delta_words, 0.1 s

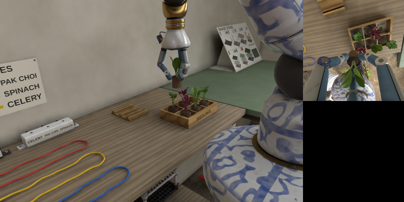R 72 207 733, 1 100 -3, 100 -1 2, 29, tips 0 -22 146, 19 11 146, -20 11 146. Base. Camera 1186, -2 37 93, 100 5 0

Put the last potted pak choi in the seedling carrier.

R right 26 up 2 away 45 tipnear 1 cw 8 close 15t500504498i494495497m507497497 B500500500
